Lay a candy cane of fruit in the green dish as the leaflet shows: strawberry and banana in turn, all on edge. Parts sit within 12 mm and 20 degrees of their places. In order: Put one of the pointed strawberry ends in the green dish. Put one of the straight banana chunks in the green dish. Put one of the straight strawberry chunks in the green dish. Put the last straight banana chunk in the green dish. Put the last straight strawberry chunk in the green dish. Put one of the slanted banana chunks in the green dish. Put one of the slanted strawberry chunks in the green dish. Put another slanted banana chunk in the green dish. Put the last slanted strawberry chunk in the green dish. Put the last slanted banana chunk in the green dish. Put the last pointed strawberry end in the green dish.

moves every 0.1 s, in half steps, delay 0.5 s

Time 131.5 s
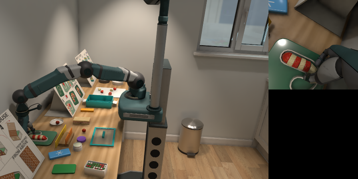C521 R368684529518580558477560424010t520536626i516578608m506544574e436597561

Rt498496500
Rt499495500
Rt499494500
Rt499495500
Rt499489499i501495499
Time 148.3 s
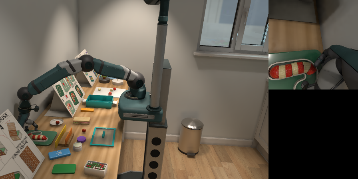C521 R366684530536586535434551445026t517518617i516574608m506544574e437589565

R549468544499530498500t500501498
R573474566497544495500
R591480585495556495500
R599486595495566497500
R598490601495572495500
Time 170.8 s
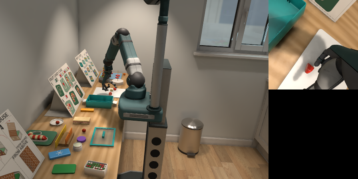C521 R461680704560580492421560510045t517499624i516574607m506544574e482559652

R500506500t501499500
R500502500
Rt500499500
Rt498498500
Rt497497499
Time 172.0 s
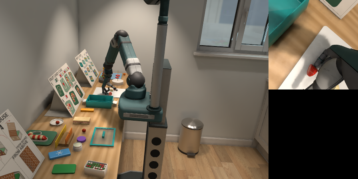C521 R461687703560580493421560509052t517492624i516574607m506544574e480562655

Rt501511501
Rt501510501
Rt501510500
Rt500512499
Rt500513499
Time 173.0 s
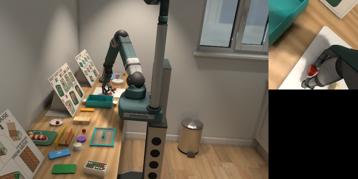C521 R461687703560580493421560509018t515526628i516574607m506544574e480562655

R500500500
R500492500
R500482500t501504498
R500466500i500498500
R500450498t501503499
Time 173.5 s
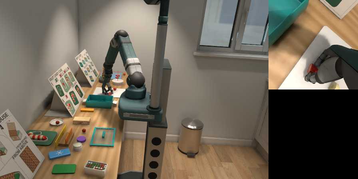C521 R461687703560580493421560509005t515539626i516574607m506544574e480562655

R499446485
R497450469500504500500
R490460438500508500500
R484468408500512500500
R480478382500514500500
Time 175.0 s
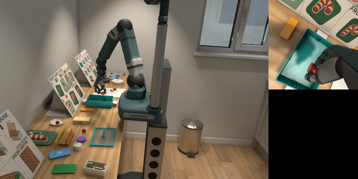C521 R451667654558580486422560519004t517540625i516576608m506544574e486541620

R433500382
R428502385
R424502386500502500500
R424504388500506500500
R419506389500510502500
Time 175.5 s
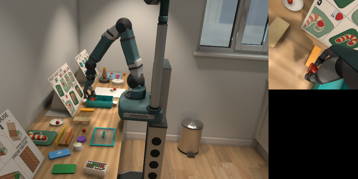C521 R437666620559580489421560515004t517540625i516576608m506544574e484539607

R413506389500514502500
R410506393500516500500
R406508394500520500500
R403512397500522502500
R398518400500524502500
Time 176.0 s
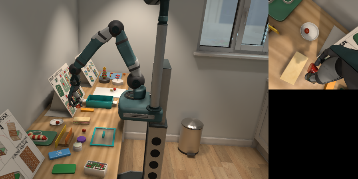C521 R419666589560580489422561514004t517540625i516576608m506544574e472544597

R396524402500526502500
R402530411500526502500
R413532424500524502500
R436528448500518502500
R458522468500512502500
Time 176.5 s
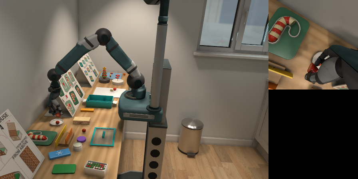C521 R395668559557579480425561527004t517540625i516576608m506544574e456555585

R479512485
hold
R498502501500502502500
R500500502
hold
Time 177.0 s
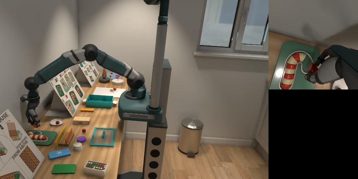C521 R371675537552580469432561542004t517540625i516576608m506544574e440577573

hold
R497504503499498506500
R497506505495498511500
R499510506496500509500
R499516504499500506500
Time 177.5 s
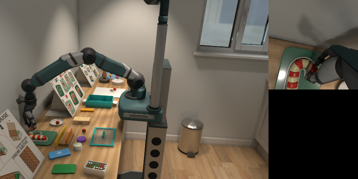C521 R368677535550580467433560544004t517540625i516576608m506544574e439580572

R500522502
R500520502
R498518500
R499516498
R499512498
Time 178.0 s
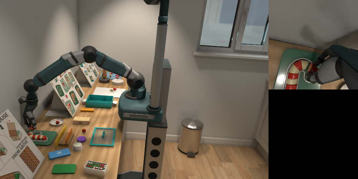C521 R368678536546582466430557542004t517540625i516576608m506544574e440577573

R499510498
R499506498
hold
R500500500
hold
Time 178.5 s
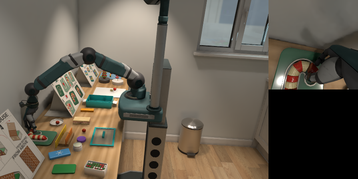C521 R368683536545582465429557542004t517540625i516576608m506544574e438580573

hold
Rt501488502i500499500
Rt504490502i500499500
Rt504490501i500501500
Rt502496500i500501500
Rt499499499
Rt498499499
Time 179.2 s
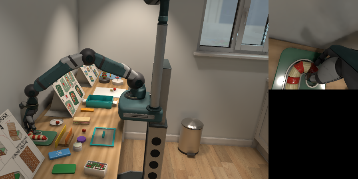C521 R367685536545582465429557542004t517540625i516576608m506544574e438581572

Rt498499499
Rt498498499
Rt499497499
Rt499496500
Rt499495500
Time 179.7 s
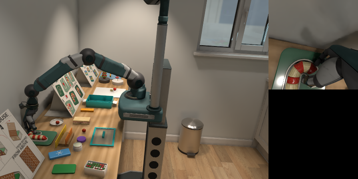C521 R367685536545582465429557542015t519530626i516576608m506544574e438581572

Rt499495500
Rt499491499i500498500
R495498503t500493492
R493494504t499495483
R495490503t499497484
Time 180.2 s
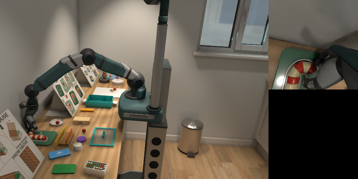C521 R367685536545582465429557542019t518526625i516576608m506544574e438581572

R498486501t499501489
R500478500t499499503i501495499m500500499
R501470502t500500501i500501500m500500501
R512466509500502500500t500502498i500501500m500500501
R528466521500506500500
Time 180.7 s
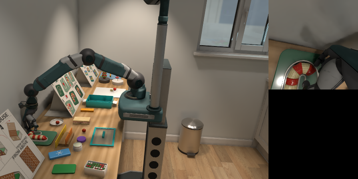C521 R366684536545582465429557542025t517518613i516574608m506544574e438581573

R553468539500512500500
R575470559500516498500m500500499
R591474577500522498500
R600478589500526498500
R601480594500528498500
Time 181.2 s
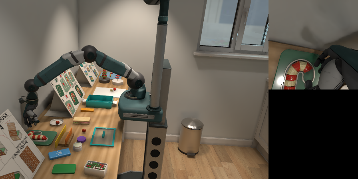C521 R369676538544582464430557543024t516520607i517573607m506544575e441574575

R599482595501530496500
R596484598501532496500
R592486599499536496500
R587488602499540496500
R585490604499542498500
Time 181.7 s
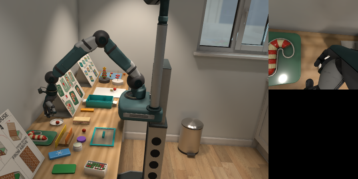C521 R390670556537582456439557555023t516520607i517573607m506544574e455556583

R580492605499546498500
R575494608499550498500
R571496611499554498500
R568496612499556498500
R566498614499560498500
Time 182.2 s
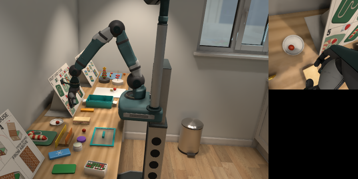C521 R414666582522581445462559572023t516520607i517573607m506544574e475542596

R561500617499564498500
R556502620499564498500
R552504619499564498500
R548506622498564500500
R545506625500562500500
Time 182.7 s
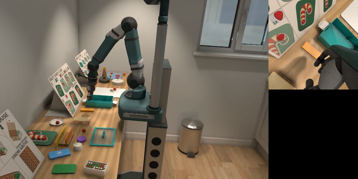C521 R433664611494580441501559581023t516520607i517573607m506544574e493537603

R542508627498558500500
R537510630498554500500
R533514633500550500500
R529516632500546500500
R524516635500542500500
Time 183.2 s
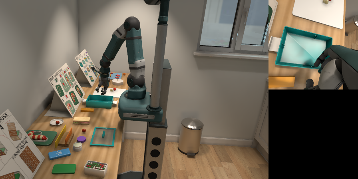C521 R446665643462580453547560565023t516520607i517573607m506544574e497537609

R522518636500540500500
R517522639500536500500
R513528639500532500500
R509532629500528500500
R507532612502524500500
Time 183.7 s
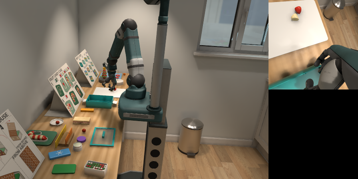C521 R454668678446580474572560535023t516520607i517573607m506544574e493541625

R504526581502516500500
R501518549502510500500
R498510524
hold
R500500502
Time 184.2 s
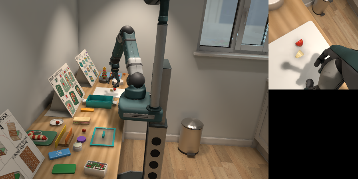C521 R458675714441580490579560512023t516520607i517573607m506544574e489554649

hold
Rt503497505
Rt504494508
Rt503494508
Rt500495506
Rt499496505
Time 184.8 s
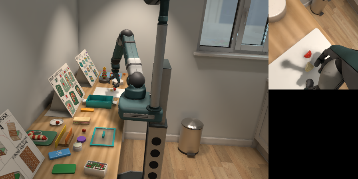C521 R458678723440580495579560508023t516520607i517573607m506544574e489561657

Rt498496504
Rt499496504
Rt499496503
Rt500496503
Rt499495502
Rt499495502
Rt499495502
Rt499496501
Rt501498500
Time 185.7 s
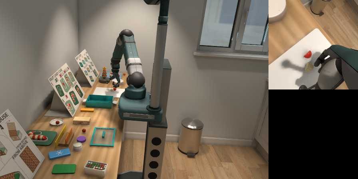C521 R458678723440580495579560508038t518506622i517573607m506544574e489561657

R502506500t501497500
R501514502t501496499
R501522502t501497500
R501526502t501498500
R500526500t501498500
R500524500t501498500
R500518500t501500500
R500512498
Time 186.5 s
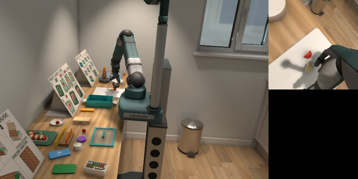C521 R458680724440580495579560508046t517498624i517573607m506544574e488562658

Rt501500500
Rt501498500
Rt501499500
Rt501500500
Rt501500500
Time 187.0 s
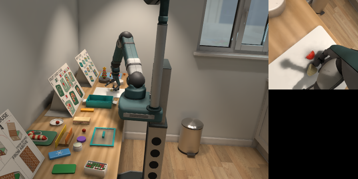C521 R458686724440580495579560508049t519495624i517573607m506544574e488565661

Rt498496499
Rt496500500
Rt496510502
Rt496510502
Rt497510502
Rt499510502
Rt501509501
Rt501511501
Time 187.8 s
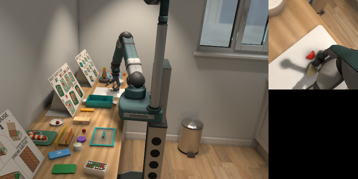C521 R458687724440580495579560508051t519492623i517573607m506544574e487565661

Rt500510501
Rt500510501
Rt500510500
Rt500511499
Rt501512499
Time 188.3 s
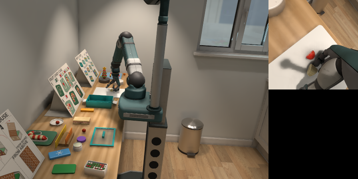C521 R458687724440580495579560508035t515508627i517573607m506544574e487565661

Rt500511498
Rt499511498
Rt500511497
Rt501511497
Rt501511496
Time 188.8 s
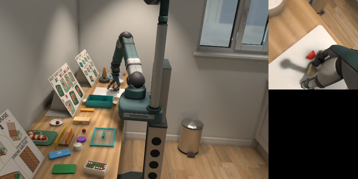C521 R458687724440580495579560508019t516524627i517573607m506544574e487565661

R500500500t501511496
R500494500t501511496
R500486500t502510497
R500472500t501508497
R500462498
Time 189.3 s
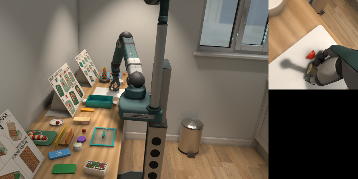C521 R458687724440580495579560508005t516538625i517574607m506544574e487565661

R499458487500498500500
R497460469498496500500
R492464437500492500500
R489472407500488500500
R483480381500482500500
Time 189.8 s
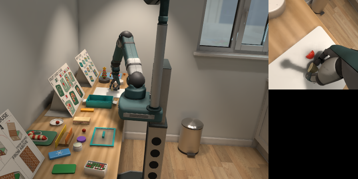C521 R458682724440580495579560508002t517543623i516577608m506544574e488562658

R478486367498478500500
R475490363498474500500
R473492362498472500500
R468492365500468500500
R463492366500464500500
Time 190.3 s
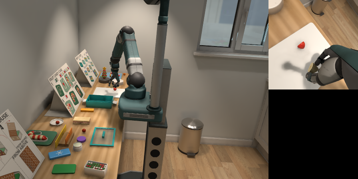C521 R457674711440580492579560512002t516543623i516577608m506544574e489553648

R461494368498460500500
R459494369498456500500
R454496370498452500500
R451496374498450500500
R447496375500448500500
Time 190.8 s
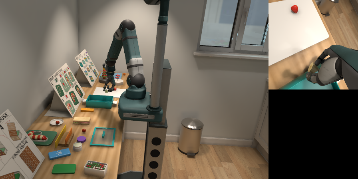C521 R450671673444580478573560531002t516543623i516577608m506544574e490542627

R444498378500446500500
R440500379500446500500
R436500380500448500500
R431502381500450500500
R429502383500454500500
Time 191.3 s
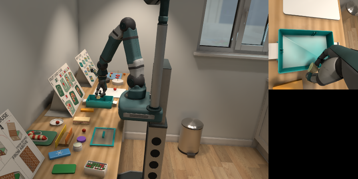C521 R439669637458580457555560558002t516543623i516577608m506544574e491538611

R424504384500458500500
R420504385500460502500
R418506386500464502500
R415506390500470500500
R410508391500474500500
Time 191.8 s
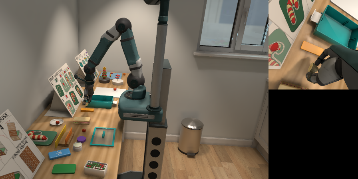C521 R423669600486580441519560578002t516543623i516577608m506544574e480540601

R407510390500476502500
R402512393500478502500
R401516397500480502500
R407518406500484502500
R416520419500488502500
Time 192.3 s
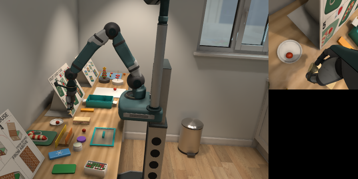C521 R405671573505580440494560580002t516543623i516577608m506544574e467547592

R439516443500492502500
R461512464
R479506483
R493502494500500502500
hold
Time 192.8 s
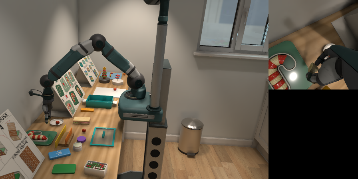C521 R380674545517580442479560577002t516543623i516577608m506544574e449563578

R500500502
hold
hold
R500504502499498504500
R497506503496496507500
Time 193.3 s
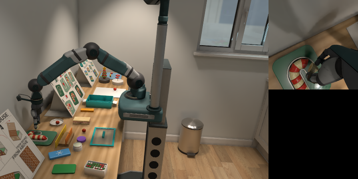C521 R371677536519580443476560576002t516543623i516577608m506544574e443572573

R497510503496498507500
R500516502
R500518502500500502500
R498518501
R498518500
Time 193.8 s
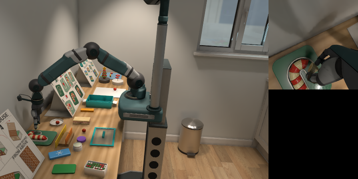C521 R371677536518580442473560575002t516543623i516577608m506544574e443572573

R498516500
R496512499
R496508499
R498506500
R500504500
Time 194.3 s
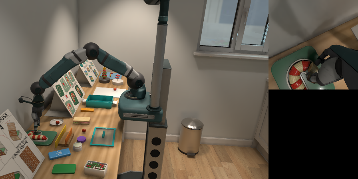C521 R370682536516580442471560574002t516543623i516577608m506544574e443573574

hold
hold
Rt504493501i500499500
Rt504490502i500499500
Rt504490502i500501500
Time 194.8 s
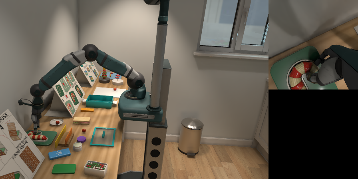C521 R369684536516580442471560574002t516543623i516577608m506544574e441575573

Rt502491501i500501500
Rt500495500
Rt498497500
Rt497496500
hold
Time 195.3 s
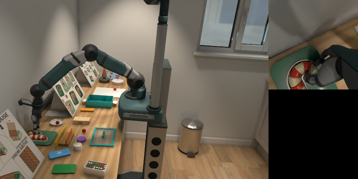C521 R369684536516580442471560574009t520536624i516577608m506544574e441575573

Rt498496500
Rt498496500
Rt499496500
Rt499496500
Rt499491498i500496499
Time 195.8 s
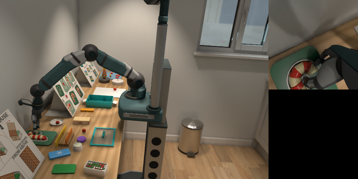C521 R369684536516580442471560574017t519528625i516577608m506544574e441575573

R499498504t500493492
R498494510t499495483
R498486508500502500500t499498484
R500478502t499501490
R500464500t499500503i501495499m500500499
R502452500t500502499i500500501m500500501
R512448511i500501501m500500501
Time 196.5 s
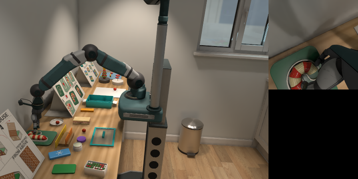C521 R369684536516580442471560574026t517518622i516575607m506544574e441575573

R526452522500502500500
R545462543500508500500i500501500
R567470565500512498500
R583478585500514498500
R592486598500516498500
